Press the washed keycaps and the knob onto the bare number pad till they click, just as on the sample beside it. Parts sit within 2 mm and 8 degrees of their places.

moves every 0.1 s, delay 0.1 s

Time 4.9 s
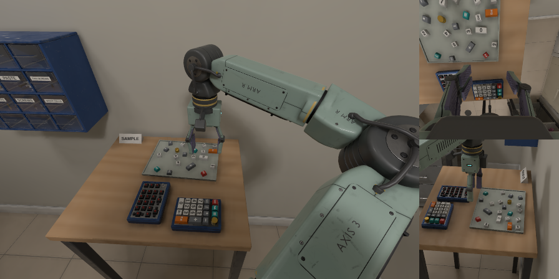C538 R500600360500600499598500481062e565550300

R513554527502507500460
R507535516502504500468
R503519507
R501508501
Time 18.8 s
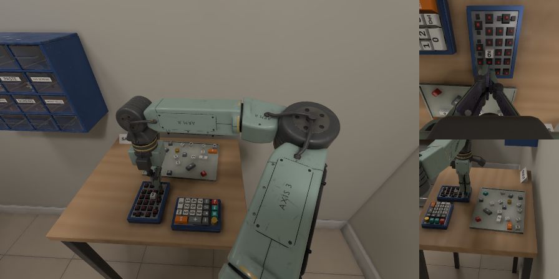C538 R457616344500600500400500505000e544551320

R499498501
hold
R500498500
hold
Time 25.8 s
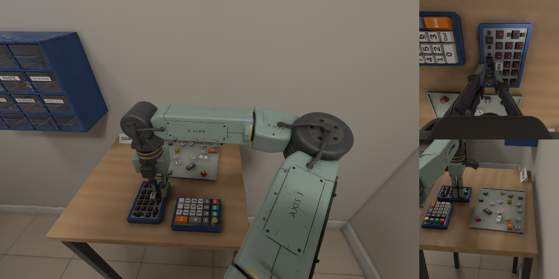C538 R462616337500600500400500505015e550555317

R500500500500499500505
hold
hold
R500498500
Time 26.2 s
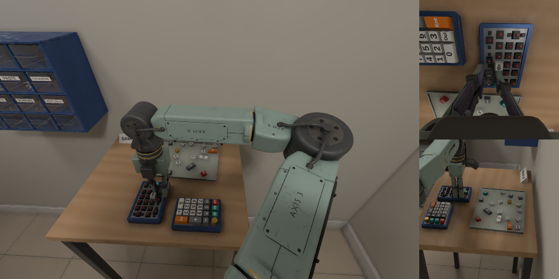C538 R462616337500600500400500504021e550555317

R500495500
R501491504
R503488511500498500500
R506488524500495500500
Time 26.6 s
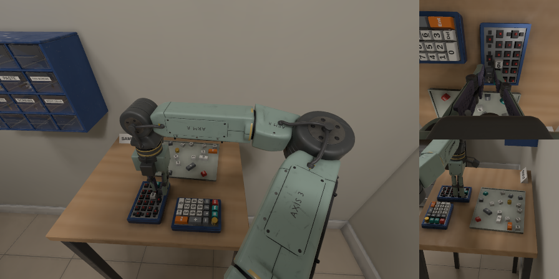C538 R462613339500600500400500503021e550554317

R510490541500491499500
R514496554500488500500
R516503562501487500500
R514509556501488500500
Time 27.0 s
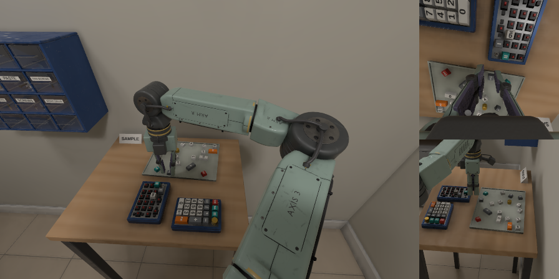C538 R466611356500600499400500490021e549556318

R511512542501491499500
R507513528501494500500
R503511513501497500500e498510504
R500508504
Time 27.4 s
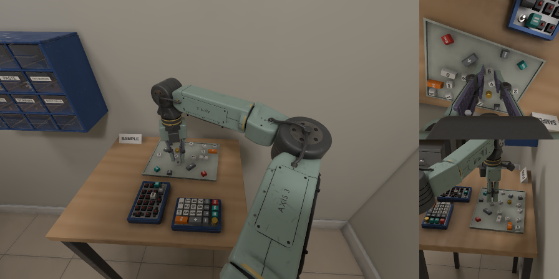C538 R471615372500600499402500479021e546560322

R499506500
R500504500
hold
hold
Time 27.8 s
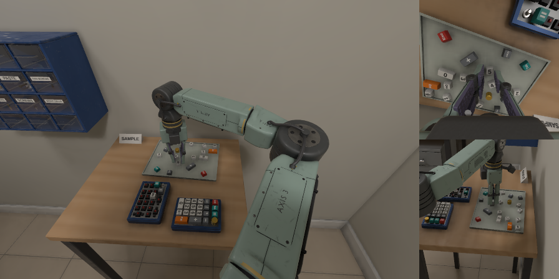C538 R470617372500600500402500478021e546563322

hold
R499505499
R499510499500499500500
R499510499
R500505499500500500491
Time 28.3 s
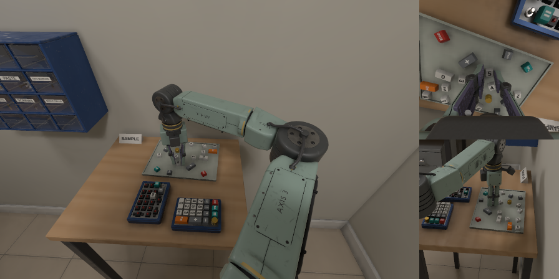C538 R470620372500600500403500478021e546564322

R500502500500500500500
R500500500
hold
R500500500
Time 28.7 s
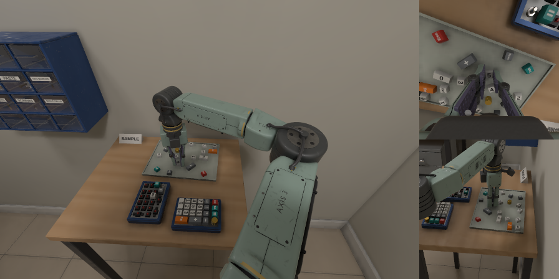C538 R470621372500600500403500478015e546564323

R500500500500500500495
R500499500
R500494500
R500488500500499500500
R499481497500494500500
R497477493500487500500
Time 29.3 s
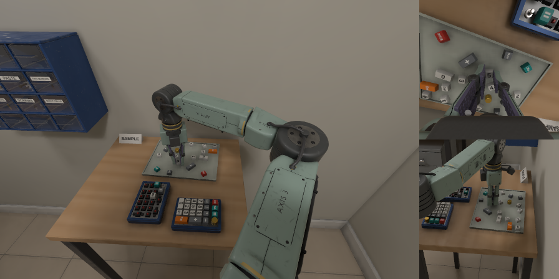C538 R470618372500600500403500477015e546563322

R494479486500475500500
R491484480500462500500
R489491475500452500500
R488497473499448499500
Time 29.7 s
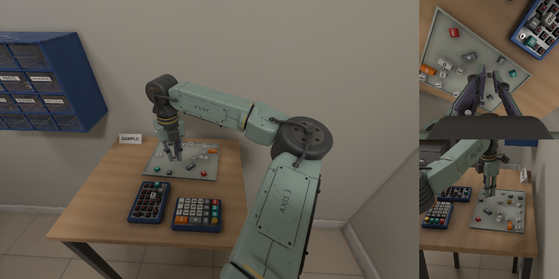C538 R467609365500600501421500438015e546561322

R488500472499447499500
R488501471499445500500
R488500471500445500500e500497499
R488500471500445500500e498497500
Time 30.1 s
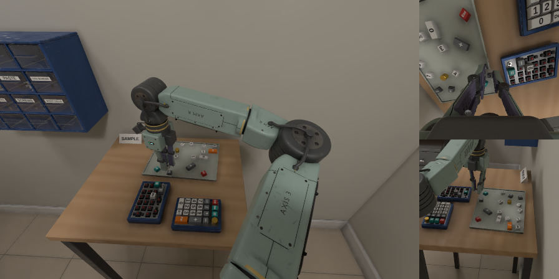C538 R462609354500600500485500401015e546563322

R487500471500444500500
R487501472499445500500e496501503
R487501472499445500500e495494502
R488500471499445500500
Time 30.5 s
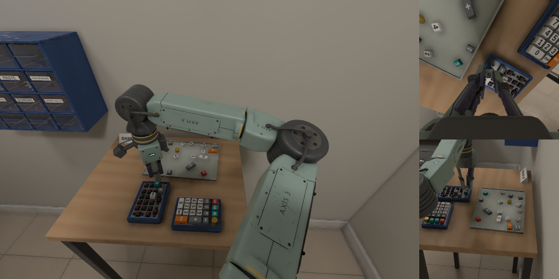C538 R457609342500600501560500420015e544561323

R489501472500448500500
R490503476500453500500
R492504482500464499500e493500504
R494504488499476499500e495489500
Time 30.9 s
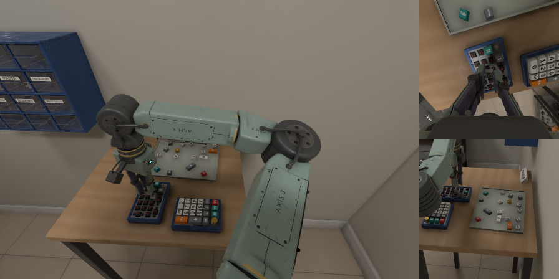C538 R453610332500600501596501472015e542565325

R497503494499488500500e499490498
R499503497
R500502500500499501500
R500501500
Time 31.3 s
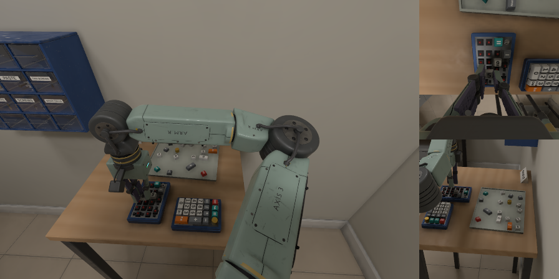C538 R452611328500600500600500495015e541562325

R500501500500500500500
hold
hold
hold
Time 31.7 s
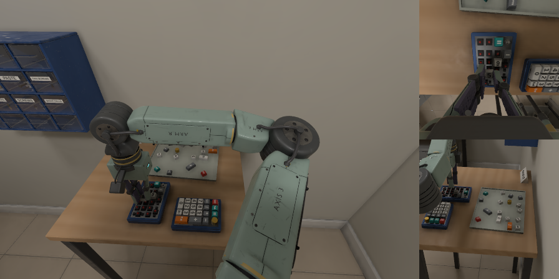C538 R452612328500600500600500495015e541562325

R500504500500501500500
R500508500
R500510500500501500500
R501508500
R501509499
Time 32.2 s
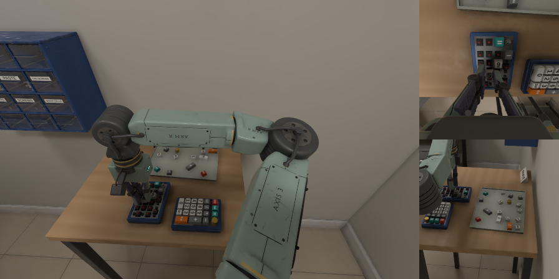C538 R451614328500600500600500494015e541563325

R500509499
R500510500
R500512500
R500507500
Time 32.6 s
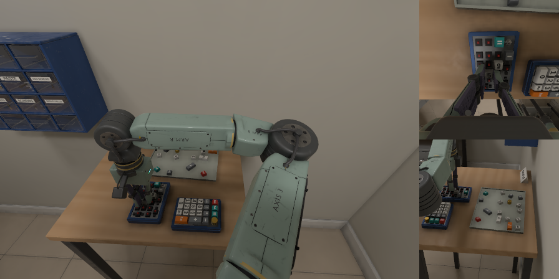C538 R451616329500600501600500494015e542564325

R500501499
R500500499
hold
hold
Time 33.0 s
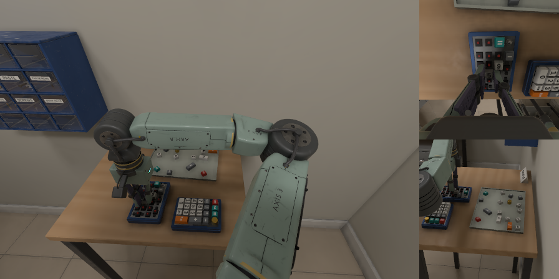C538 R452616328500600500600500494015e542564325

R500499499500500500510
R500499499500500500505
hold
hold
R500499501
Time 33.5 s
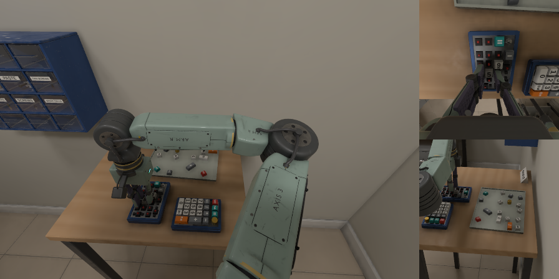C538 R452616328500600500600500493021e542564325

R500496501
R501491504
R501488509500499500500
R502488522500498500500
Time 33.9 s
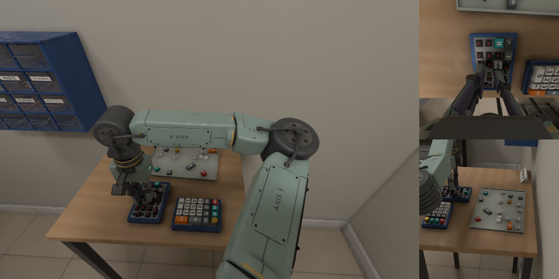C538 R452613329500600500600500494021e542563325

R503490539500496500500
R504493553500495500500
R505497561500494499500
R506500564500494499500
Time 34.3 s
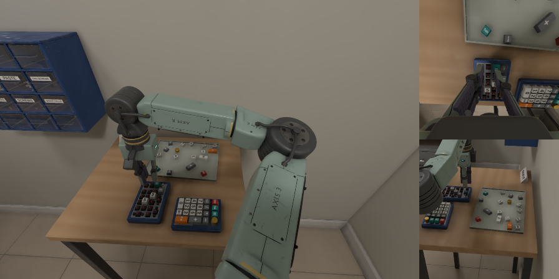C538 R453610347500600500600500500021e541563325

R506500565501494500500
R506500566501494500500
R505500567501494500500
R505503565501494500500
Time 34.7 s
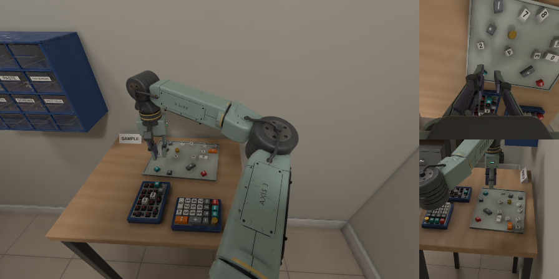C538 R456609377500600499600500509021e531565330

R505507563502494500500
R505511555502495500500
R504513543502496500500
R502513527501497500500
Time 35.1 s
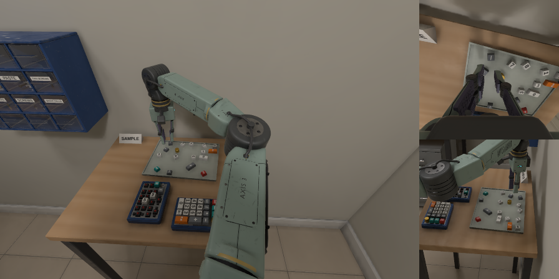C538 R458612397500600499599500516021e521566334

R500511513
R499508504
R500506501
hold
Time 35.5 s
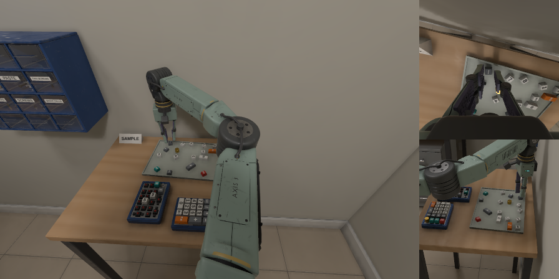C538 R458617402500600499598500518021e517569335

R500502500501500500500
hold
hold
hold
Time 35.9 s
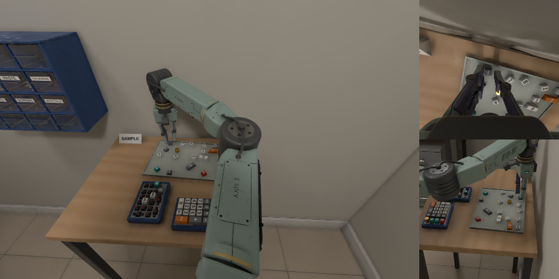C538 R458617402500600500598500518021e517569335

R499506500
R499511499500499500500
R499510499
R500505499500499500491
hold
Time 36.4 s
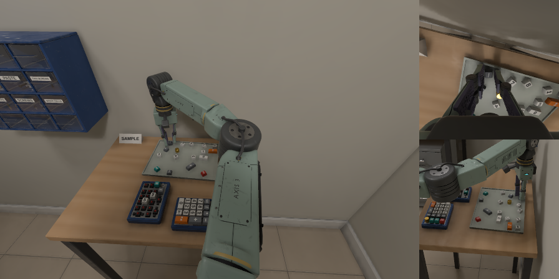C538 R458620402500600500598500519021e518570335

hold
hold
hold
R499500500500500500495
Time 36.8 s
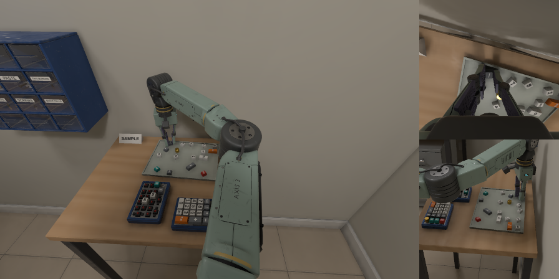C538 R458621402500600500598500519016e518570335

R499499500
R500494500
R500488499
R500480493500501500500
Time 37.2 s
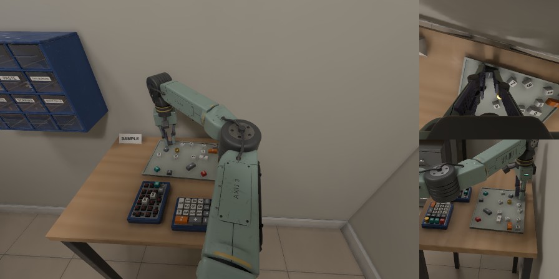C538 R457619402500600500598500519016e518569335

R499476483500502500500
R497479466500504500500
R496483449499506500500
R495492438499507500500
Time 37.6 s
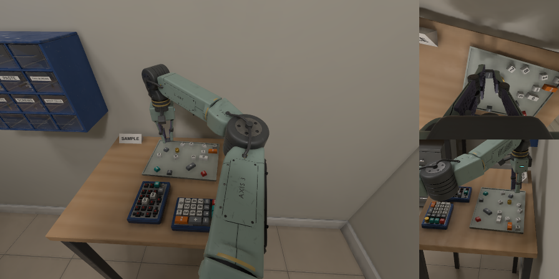C538 R457611395500600501599500516016e522566333

R494497431499507500500
R494500429498507500500
R494500427498508500500
R494502429498508500500
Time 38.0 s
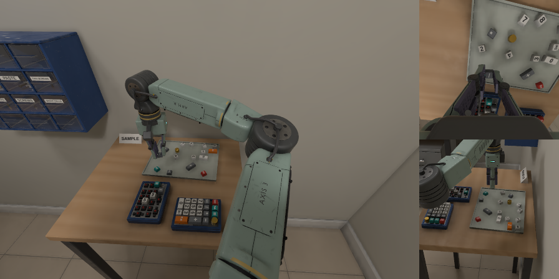C538 R454609364500600501600500505016e537563327

R495503437498507500500
R496504452498505500500
R497504468499503500500
R498504484499502500500
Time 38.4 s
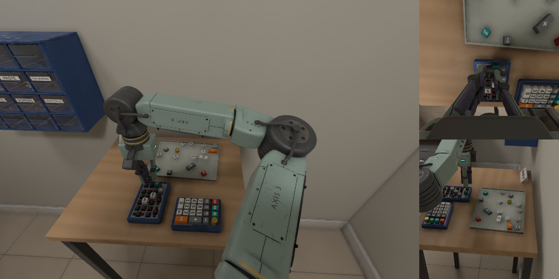C538 R452610341500600501600500496016e541561325

R499504494
hold
R500502500
hold
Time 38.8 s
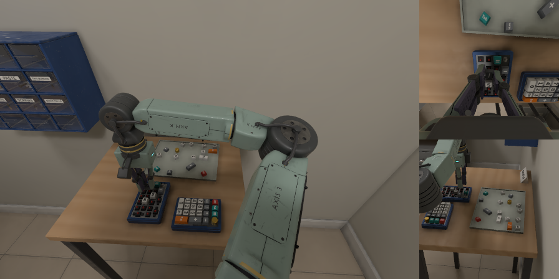C538 R452611338500600500600500495016e541562325

hold
hold
R499504500
R499509500
R500510500500500501500
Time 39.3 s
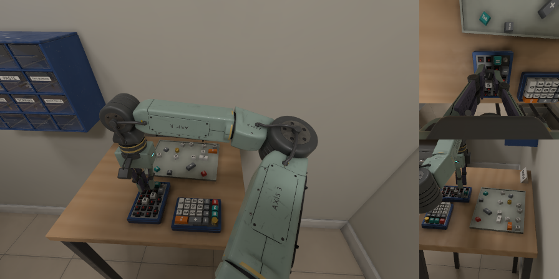C538 R452612338500600500600500495016e541562325

R500508500
R500508500
R500510500
R500510500
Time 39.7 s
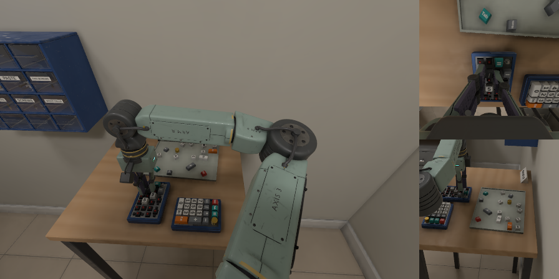C538 R452616338500600500600500495016e541565325

R500510500
R500506500e500506501
R500500500
R500499500
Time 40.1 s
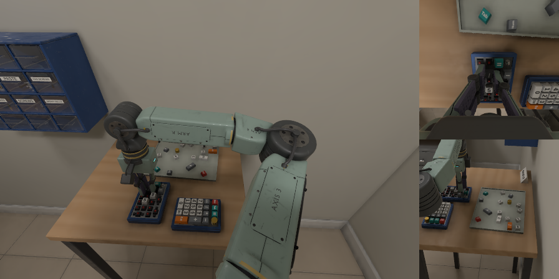C538 R452616338500600500600500495015e541565326

hold
hold
R500499500500500500510
R500499500500500500505
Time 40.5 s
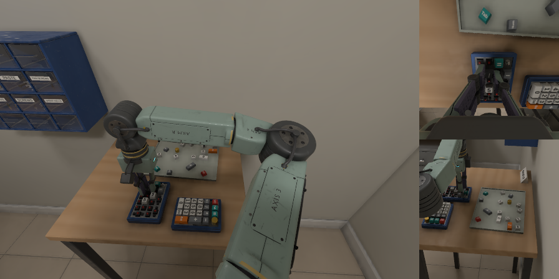C538 R452616338500600500600500495016e541565325

hold
hold
R500498500
R500495500
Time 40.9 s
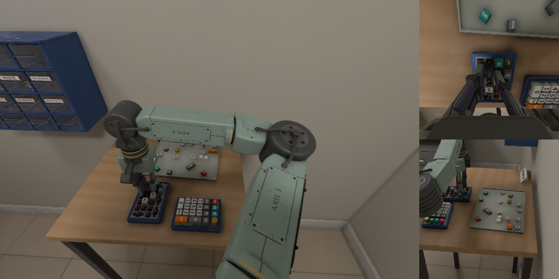C538 R452616338500600500600500495021e541565325

R501492504
R503489510500502500500
R507488523500505500500
R512489540500508500500
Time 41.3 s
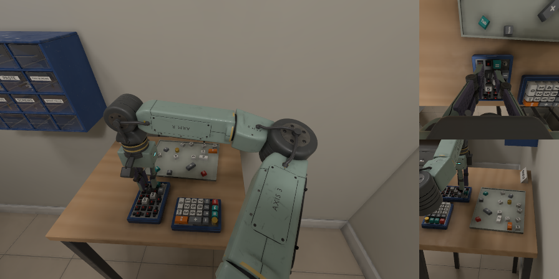C538 R453612341500600500600500493021e541564325

R517493555500511500500
R520497563500512500500
R521500566500513500500
R522500568501514499500
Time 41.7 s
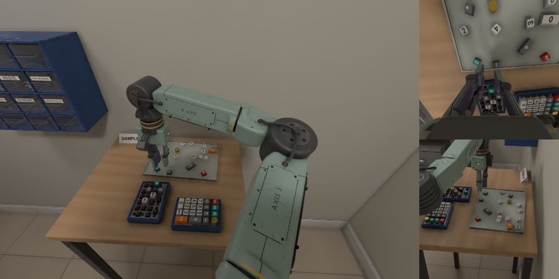C538 R461609367499600499597500476021e540563326

R521503567501513499500
R520507565501513500500
R518511557501511500500
R514513544502509500500
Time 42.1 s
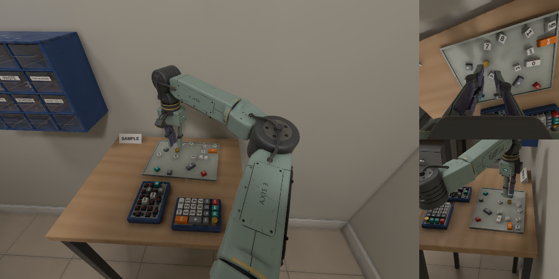C538 R469612393499600499591500459021e532565330

R508512526502505499500
R503511512
R501509504501501500500
R500507501
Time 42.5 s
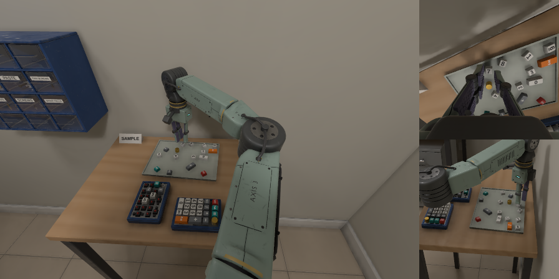C538 R471616400500600500589500454021e529567331

hold
hold
R500500500
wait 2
R499506500
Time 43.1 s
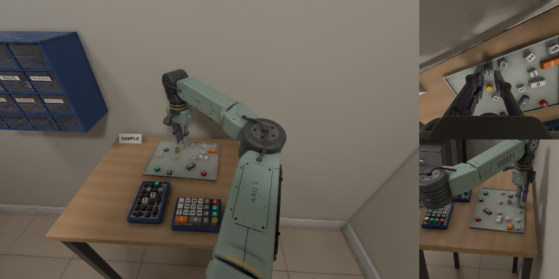C538 R471617400500600500589500454021e530567331

R499511499500501500500
R499510499
R500505500500501500491
hold
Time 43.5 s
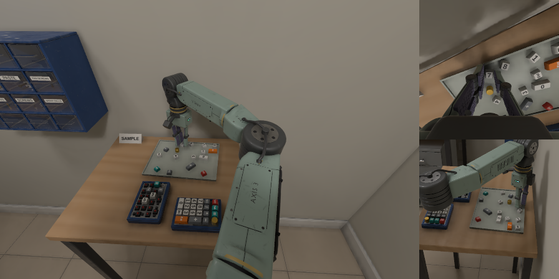C538 R471620400500600500588500453021e530569331

hold
hold
hold
R500500500500500500495
